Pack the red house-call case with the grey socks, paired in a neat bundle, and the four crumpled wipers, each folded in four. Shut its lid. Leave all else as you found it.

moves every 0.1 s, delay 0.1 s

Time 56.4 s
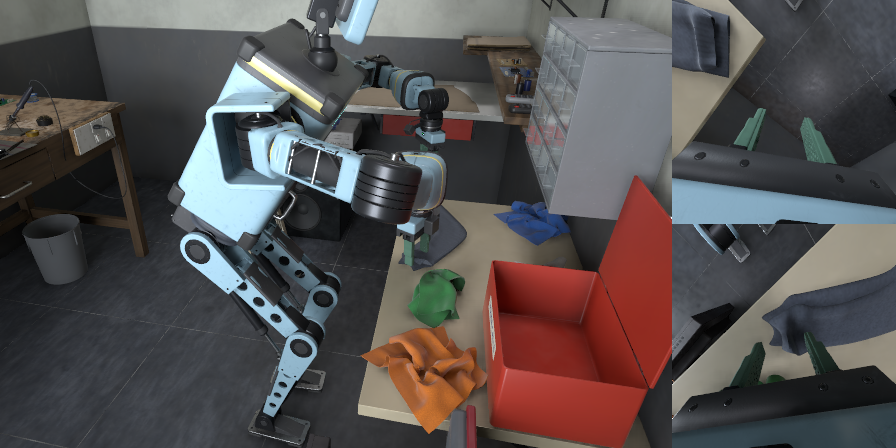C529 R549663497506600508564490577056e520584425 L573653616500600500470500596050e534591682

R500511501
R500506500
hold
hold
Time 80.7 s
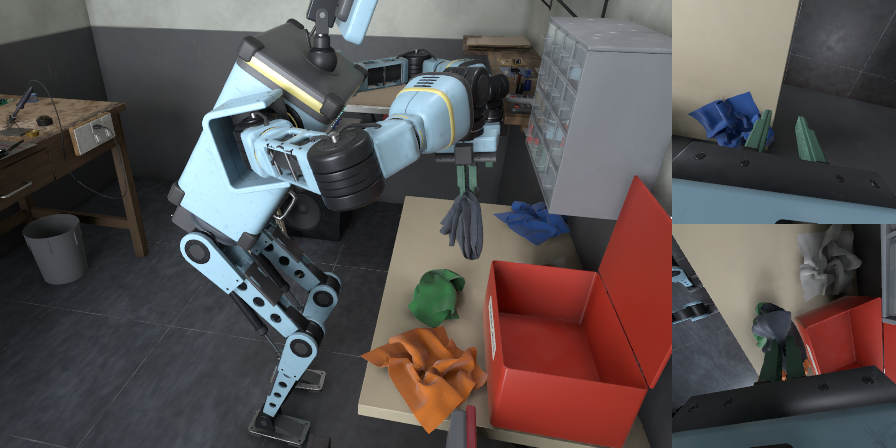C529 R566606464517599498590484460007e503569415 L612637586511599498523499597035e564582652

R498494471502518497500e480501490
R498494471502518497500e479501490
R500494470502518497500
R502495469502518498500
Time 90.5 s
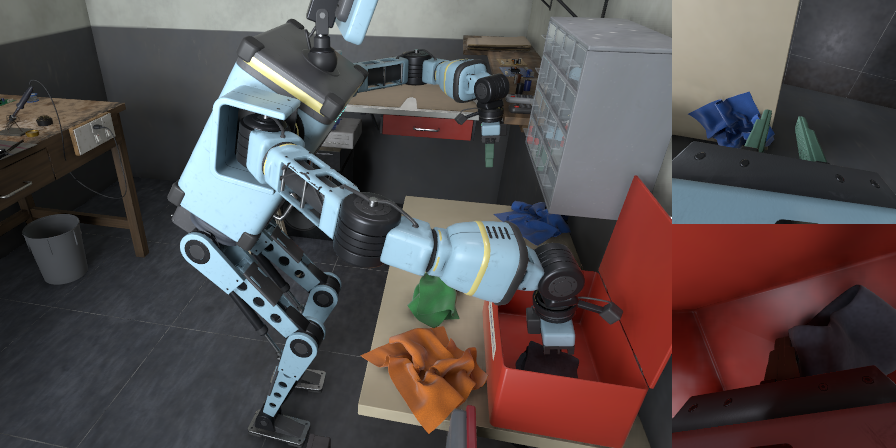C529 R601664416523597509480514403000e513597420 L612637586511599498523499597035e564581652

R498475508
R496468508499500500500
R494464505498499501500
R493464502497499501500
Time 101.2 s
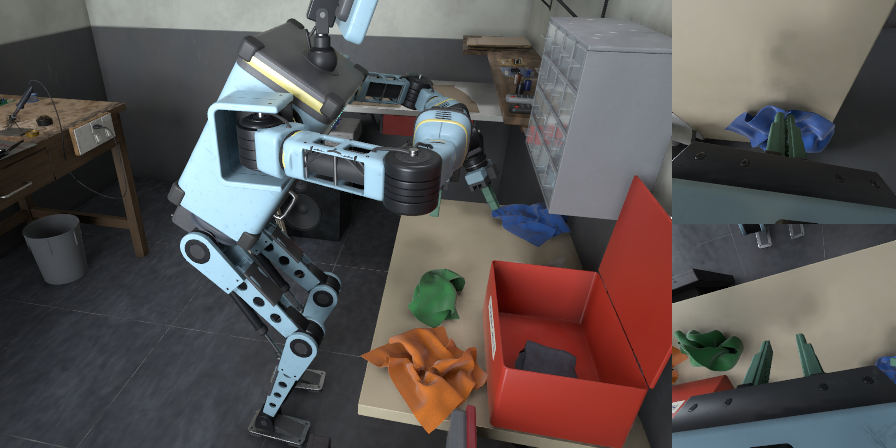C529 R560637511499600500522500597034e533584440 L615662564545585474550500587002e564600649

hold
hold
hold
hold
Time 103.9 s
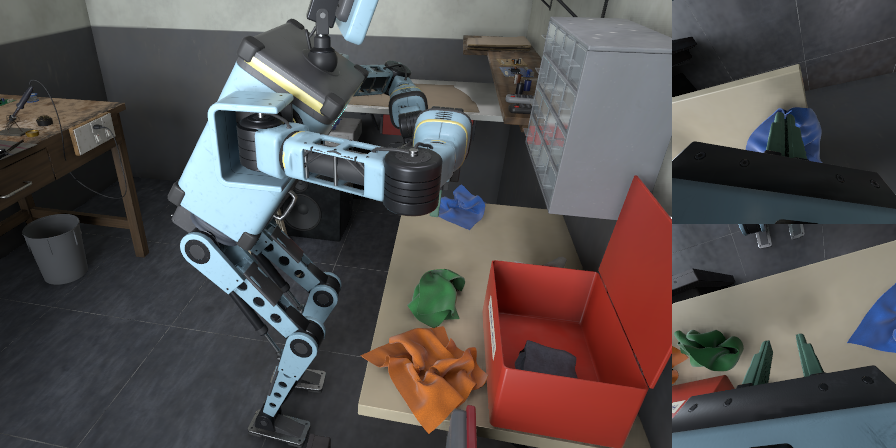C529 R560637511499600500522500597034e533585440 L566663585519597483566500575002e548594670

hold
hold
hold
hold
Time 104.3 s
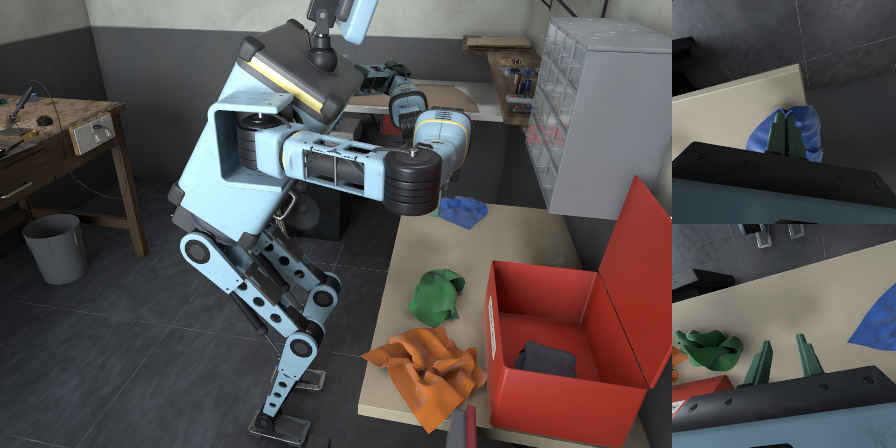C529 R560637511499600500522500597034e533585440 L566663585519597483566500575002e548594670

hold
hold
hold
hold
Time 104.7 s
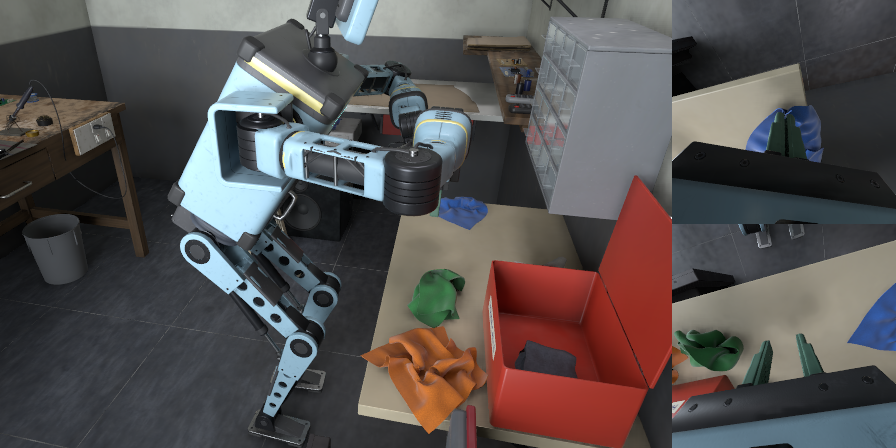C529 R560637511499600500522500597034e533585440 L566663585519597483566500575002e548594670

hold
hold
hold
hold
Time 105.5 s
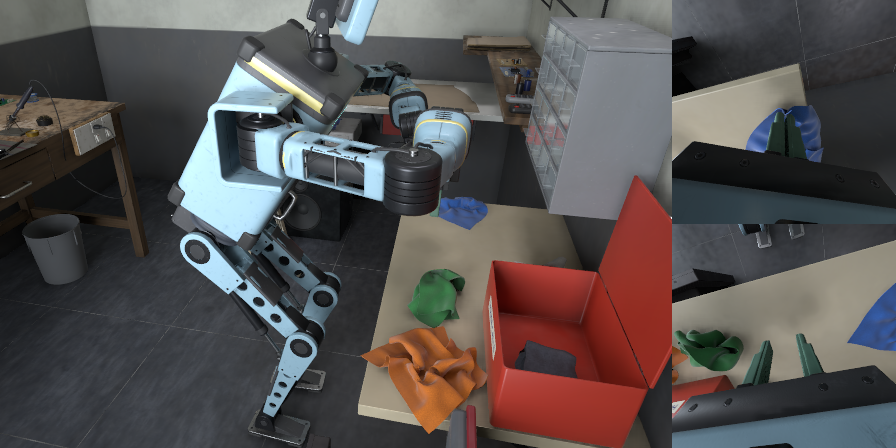C529 R560637511499600500523500597034e533585440 L566663585519597483566500575002e549594670

R509506512501513501500e507501511
R511508514502516501500e508502514
R512509516502517502500
R512509516502518502500
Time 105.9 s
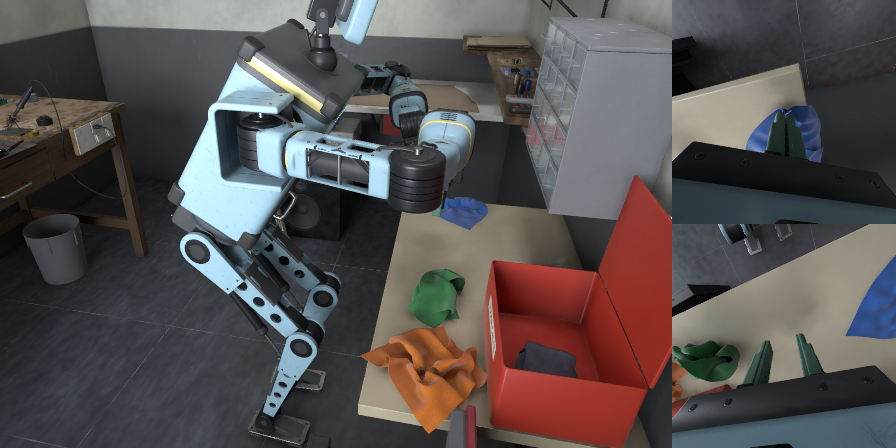C529 R565640517498600503542498591034e536586446 L566663585519597483566500576002e549594670

R512509516502518502500
R513508516502517501500
R513508515502517501500
R512508515502518501500
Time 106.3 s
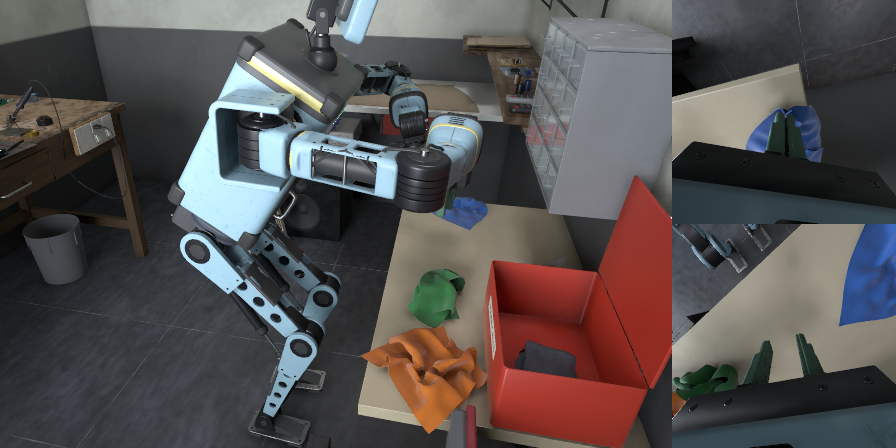C529 R570644524497600506564498577034e539589452 L566663585519597483566500576002e549594670

R512508516502518502500
R513508516502517502500
R513509516502517501500
R513509516502517501500
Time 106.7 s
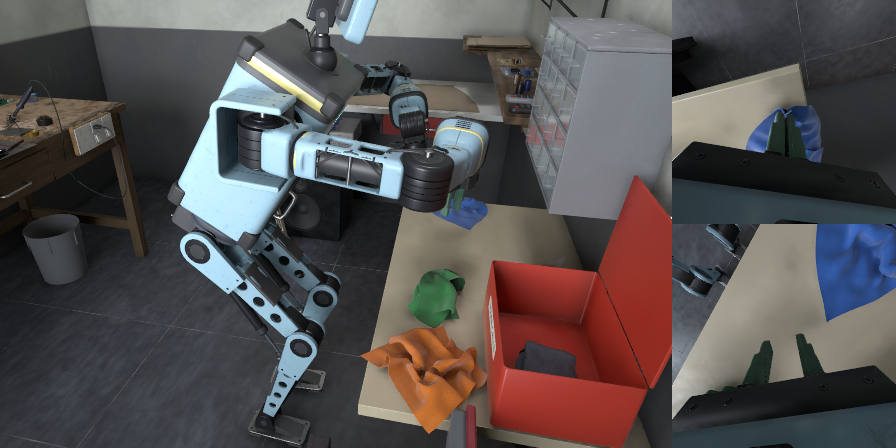C529 R576648530496599510582498557034e542592458 L566663585519597483566500576002e549594670

R513508515502517501500
R513508516502518502500
R512509516502518502500
R512509516502517501500
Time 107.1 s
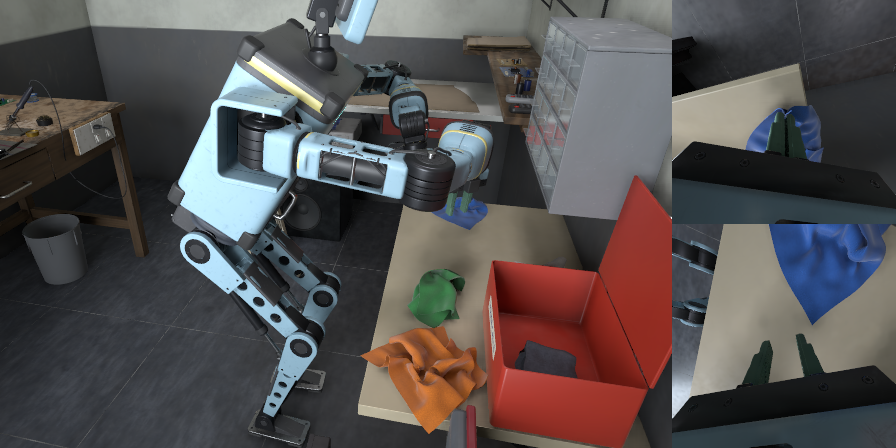C529 R581651537496599514594499533034e544595465 L566663585519597483566500576002e548594670

R513508516502517501500
R513509516502517501500
R514513516501514501500
R514517517501509501500
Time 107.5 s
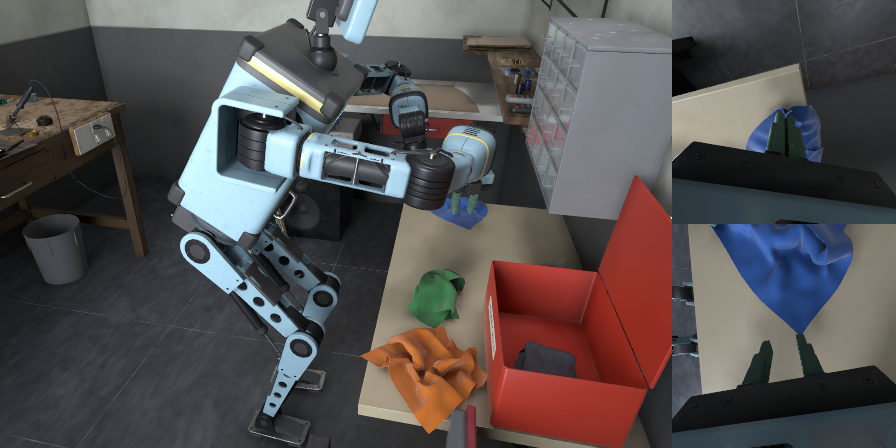C529 R587656544499599517600500508034e545598472 L566663585519597483566500576002e549594670

R511516515501504500500
R508513510
R505507505
hold
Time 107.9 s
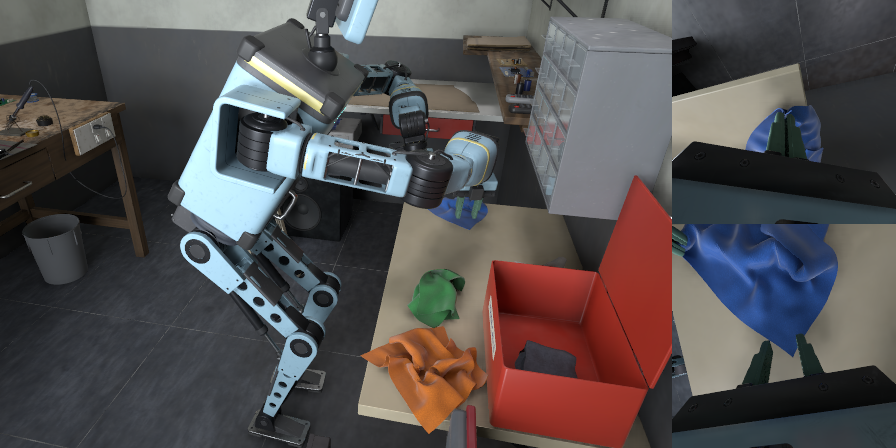C529 R591662549499598518600501503034e545601479 L566663585519597483566500575002e549594670

R500501500500500500500
hold
hold
R500504500498500500500
R501509499495500500500
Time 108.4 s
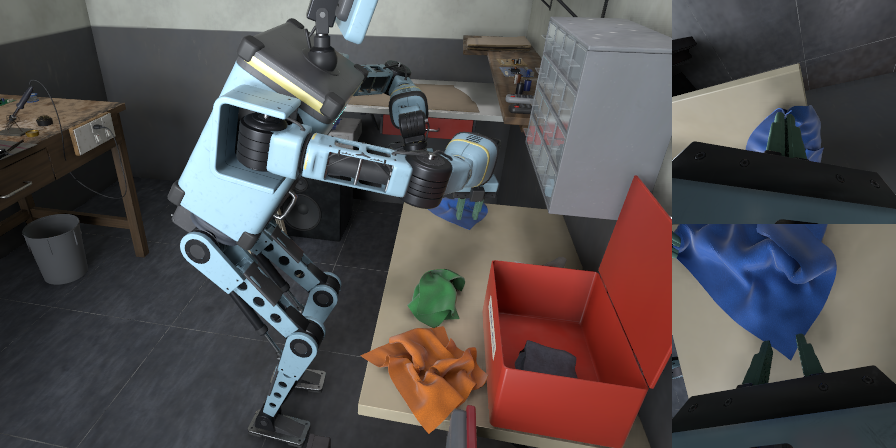C529 R592662549499598517600501503034e545601480 L566663585519597483566500575002e548594670

R502512498494500500500
R502512498495500499500
R501507499497500499500
hold
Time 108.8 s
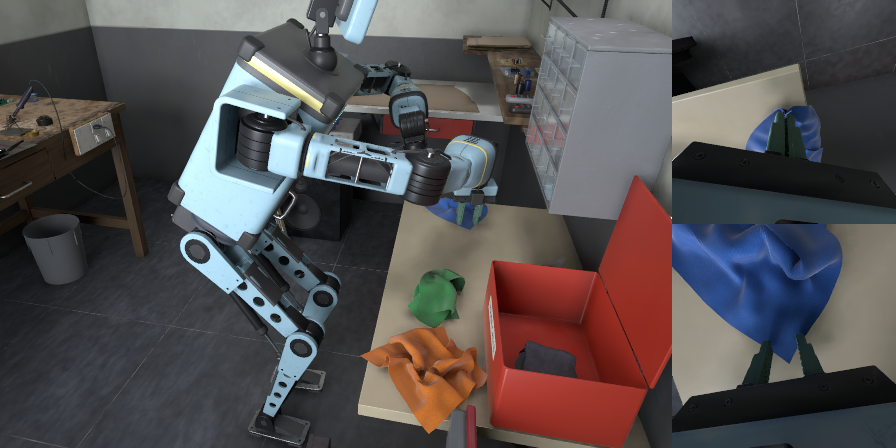C529 R592667549500600510600500503034e546602484 L566663585519597483566500576002e548594670

hold
R501502499499500500490 L500500500
R501502499500500500490
R500502500500500500490
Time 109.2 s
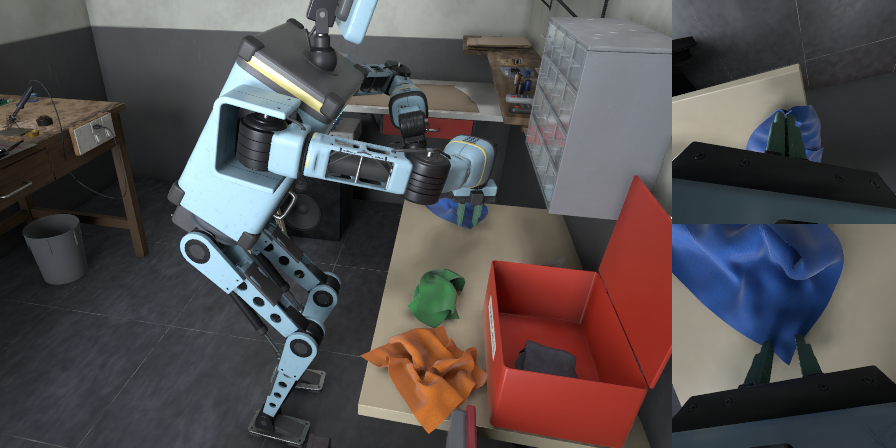C529 R593667549500600509600500503024e546602484 L566663585519597483566500575002e548594670

R500502500500500500490
R500502500500500500493
R500502500500500501493
hold
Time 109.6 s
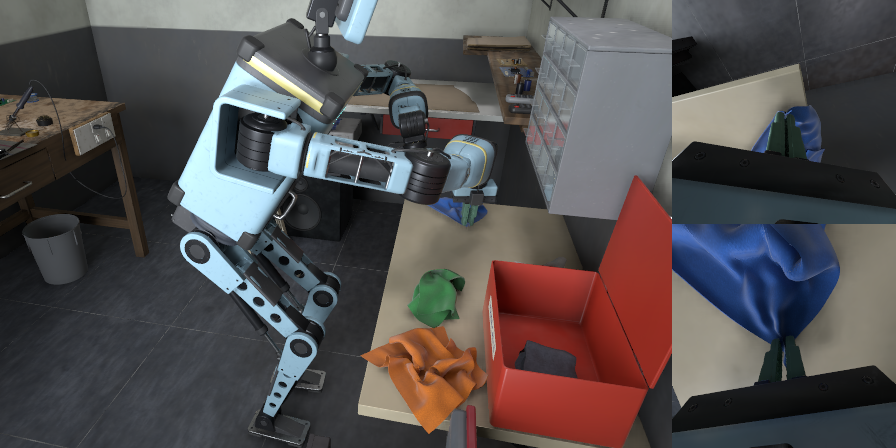C529 R592667549500600509600500503005e546602484 L566663585519597483566500575002e548594670

R500502500500500500495
hold
hold
hold
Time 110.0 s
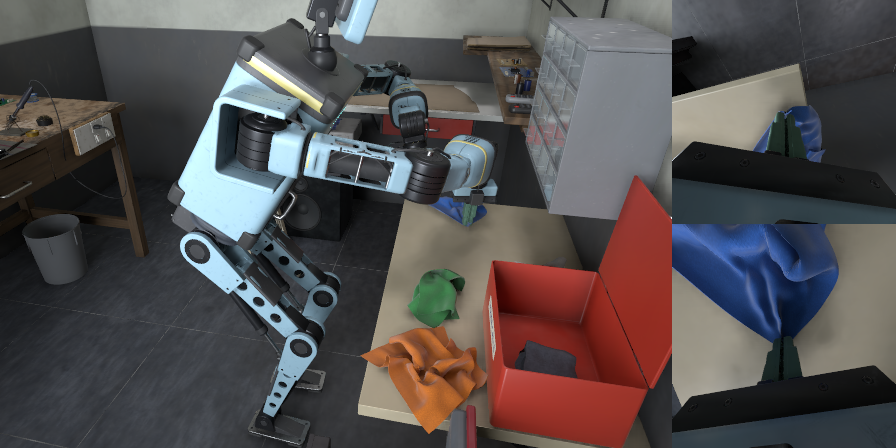C529 R592667549500600509600500503002e546602484 L566663585519597483566500576002e548594670

hold
R495495496500504500500 L499494498501501501500
R491488493500507501500 L498487496501503503500
R487479489501510501500 L498480494502504505500
R483472488501513501500 L497475493503505506500
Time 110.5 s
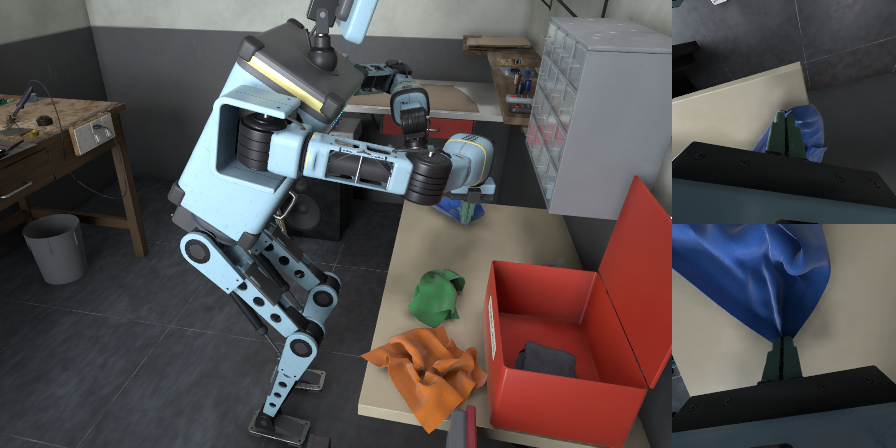C529 R589662546500600509600501494002e546600478 L565658584515598484568501573002e550592669

R481470486501514501500 L497473492503506506500
R481470486500514502500e498482475 L497473492503506506500
R481470487500515502500 L497473493502506506500
R481471487500515502500 L497473493502506506500
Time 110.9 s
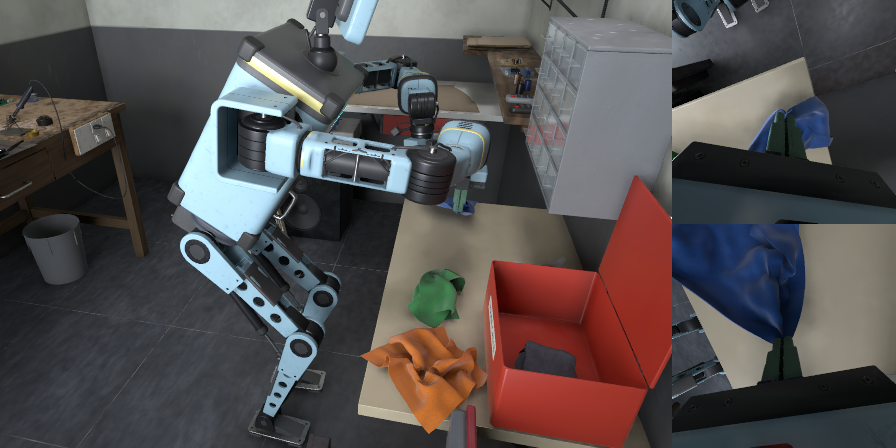C529 R581649540501599510596502472002e545592467 L564646581505599487574505567002e554587665

R481471487501514501500 L496473492502505506500
R482471486500514501500 L496473491502505505500e510485487
R480471487500514503500 L496474491502505504500e509483488
R478471487500513504500 L496474491501504503500
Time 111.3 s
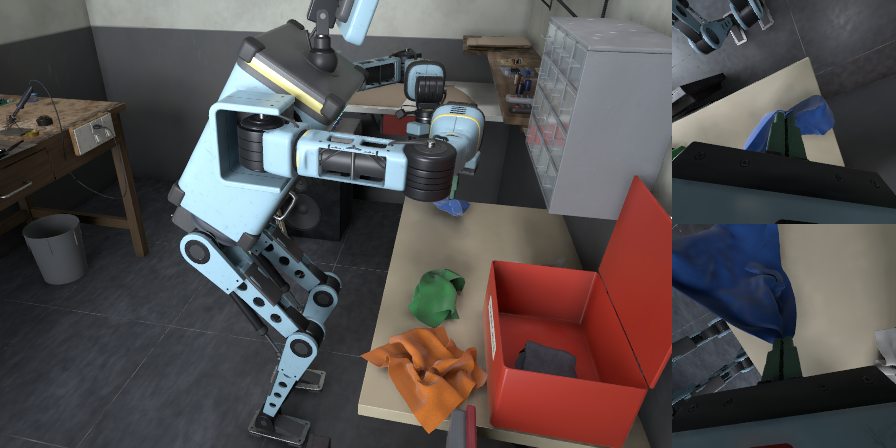C529 R572636535502599510588504453002e542587458 L562634577497599490578508562002e558581660

R478471487500513504500 L496474490500503502500
R478473487500513504500 L495474490500503502500
R478472488500513504500 L495474490500503502500
R477472488500513504500 L496474490501503502500
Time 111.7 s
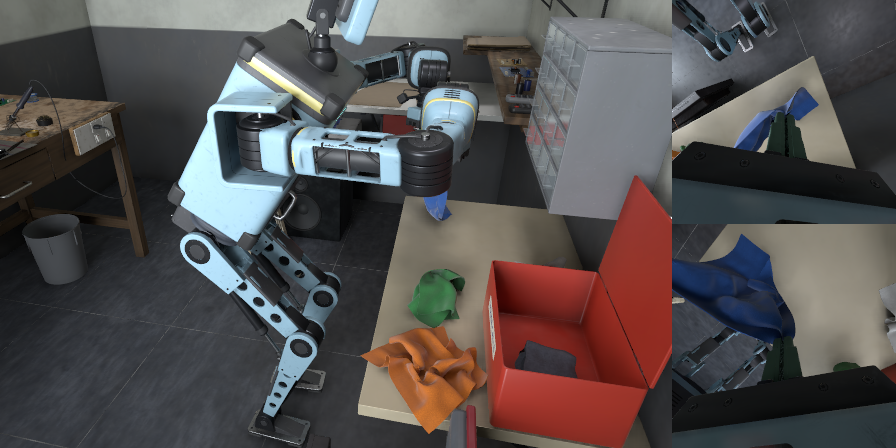C529 R563624529499599511577508436002e539580451 L560623573494599490581511558002e561575655

R477472488500513504500 L496474489501503502500
R478472487500513505500 L496474489500503502500
R478472487500513505500 L496473490500503502500
R478473488500512504500 L495475491500503502500e503485489
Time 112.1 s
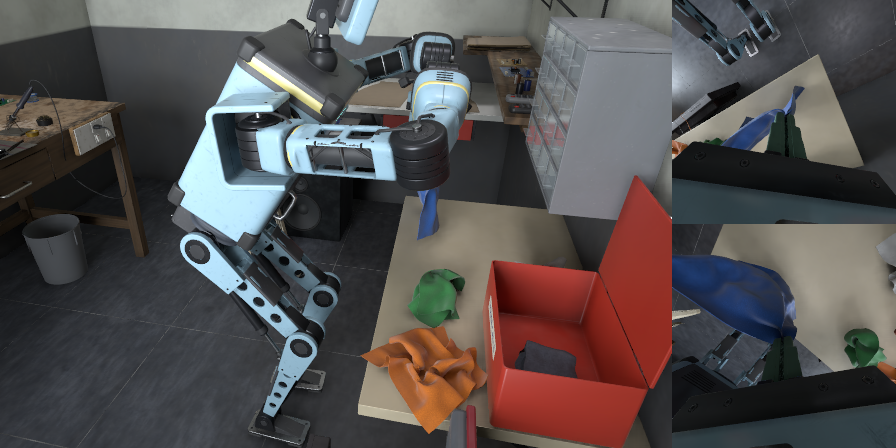C529 R553612524495599512562512423002e536574445 L558611568491599492583513555002e564570649

R482478491500509503500 L496480493500502501500e502487490
R488485494500507502500 L498487494500502501500e501490494
R495493497 L499494497e501496496
L500498499
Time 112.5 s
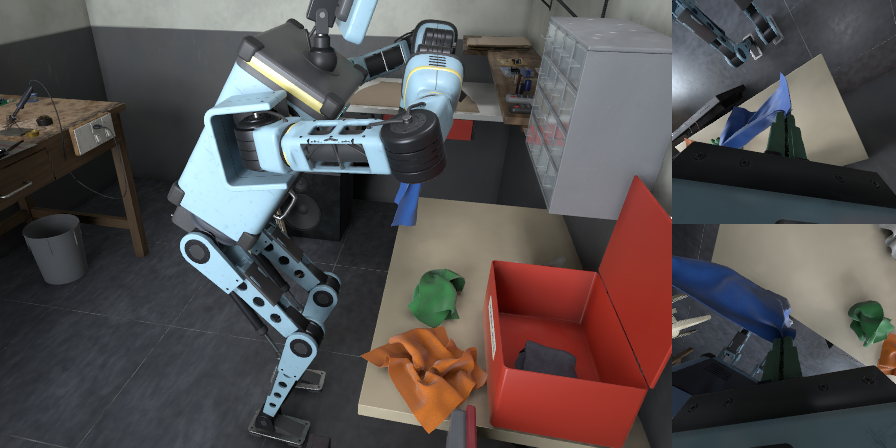C529 R547605521494599513553514417002e533570442 L557605566489599492584514552002e564565646

R500499500500500501500
hold
hold
hold
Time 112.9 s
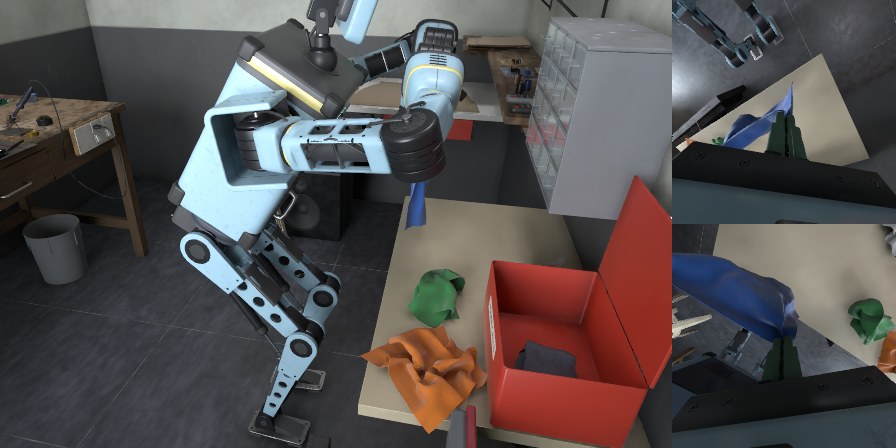C529 R547605521493599513553514417002e533570442 L557605566489599492584514552002e564566646

hold
hold
hold
hold
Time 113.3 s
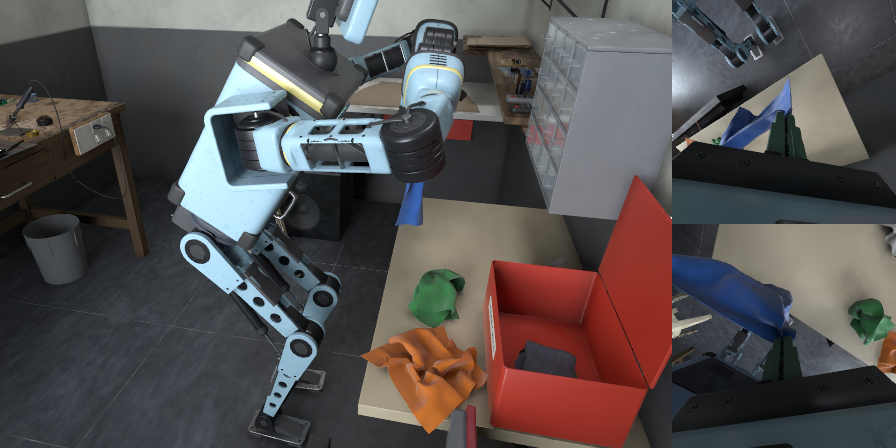C529 R547605521493599513553514417002e533570442 L557605566489599492584514552002e564566646

hold
hold
hold
hold
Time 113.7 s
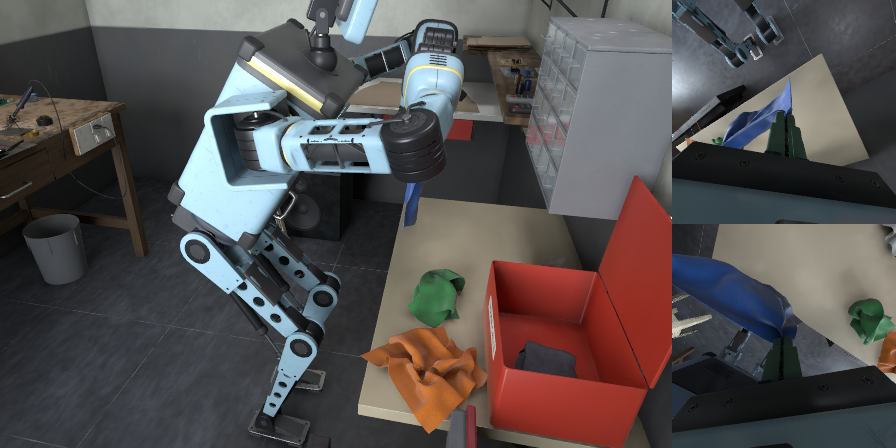C529 R547605521493599513553514417002e533570442 L557605566489599492584514552002e564566646

hold
hold
hold
hold
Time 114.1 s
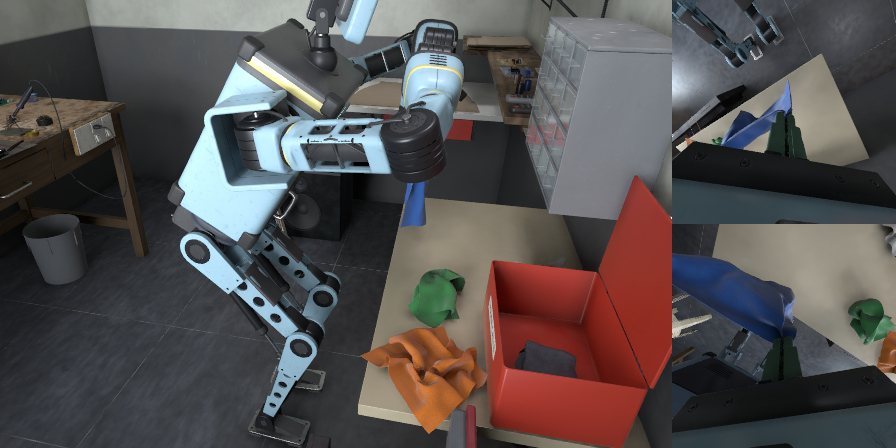C529 R547605521493599513553514417002e533570442 L557605566489599492584514552002e564566646

hold
hold
hold
hold
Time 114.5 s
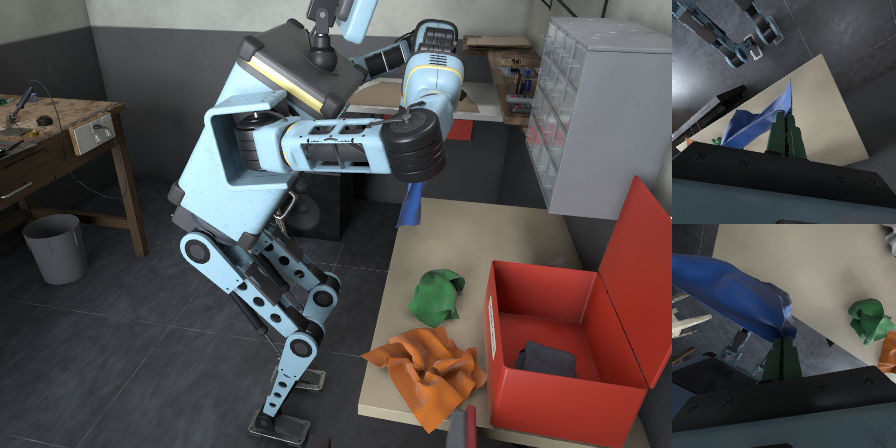C529 R547605521493599513553514417002e533570442 L557605566489599492584514552002e564566646

hold
hold
hold
hold
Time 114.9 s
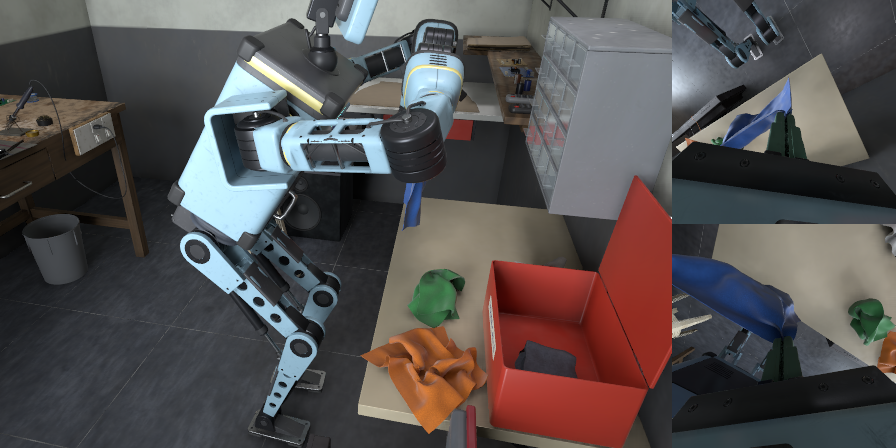C529 R547605521493599513553514417002e533570442 L557605566489599492584514552002e564566646

hold
hold
hold
hold
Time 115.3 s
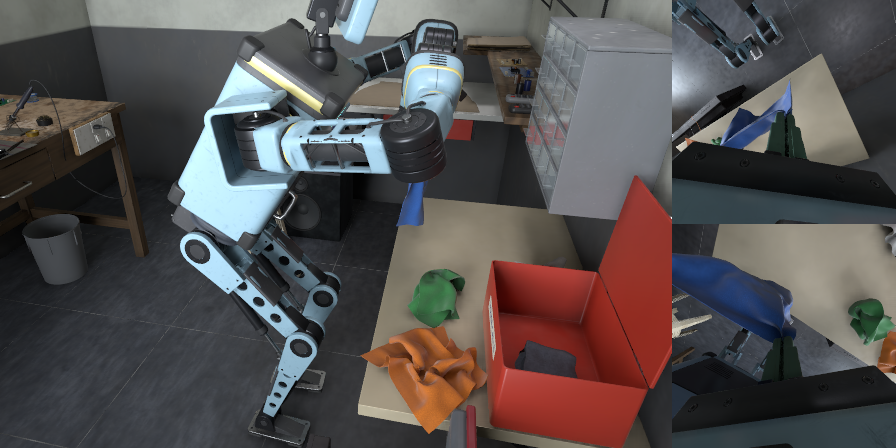C529 R547605521493599513553514417002e533570442 L557605566489599492584514552002e564566646

hold
hold
hold
hold
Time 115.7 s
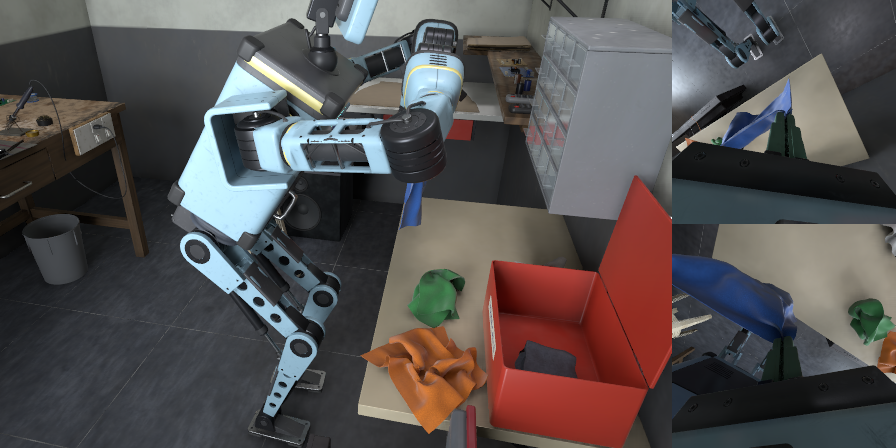C529 R547605521493599513553514417002e533570442 L557605566489599492584514552002e564566646

hold
hold
hold
hold
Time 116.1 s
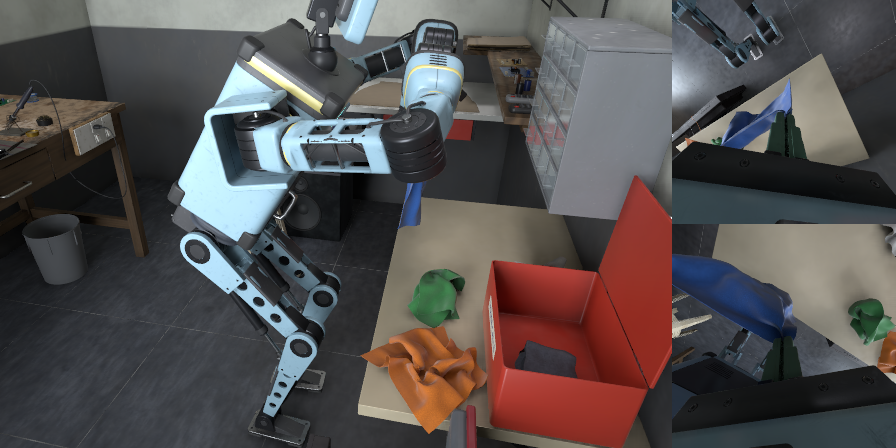C529 R547605521493599513553514417002e533570442 L557605566489599492584514552002e564566646

hold
hold
hold
hold
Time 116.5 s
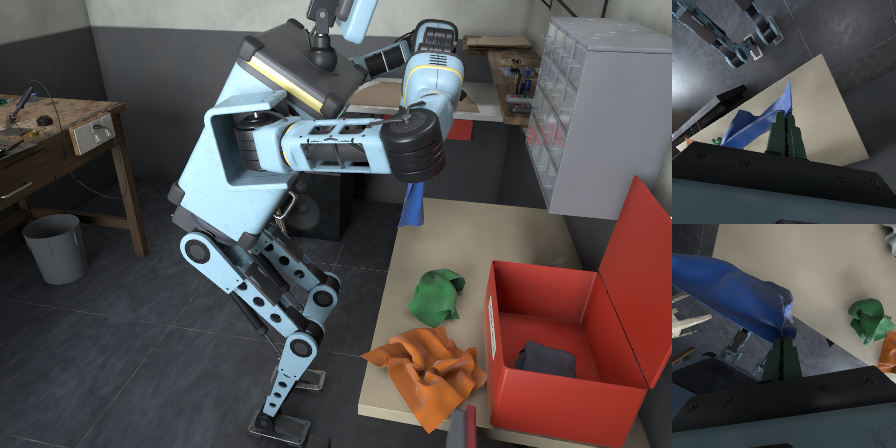C529 R547605521493599513553514417002e533570442 L557605566489599492584514552002e564566646

hold
hold
hold
hold
